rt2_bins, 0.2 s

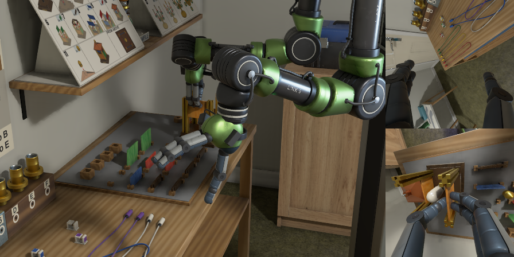R 405 -364 156, -7 -21 -98, 38 90 -22, 0, tips 0 -10 145, 12 8 146, -12 7 147. L 461 419 272, 64 29 -71, -65 -29 -71, 126, tips 0 75 145, 12 -74 147, -12 -74 147. Base. Camera 485 1454 790, -3 -93 -37, -100 4 0

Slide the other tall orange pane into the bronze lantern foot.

0 128 128 111 106 137 127 255 128 128 128 128 128 128 128 128 128 128 128 128 128 128 128 0 128 128 128 128 128 128 128 128 128 128 128 128
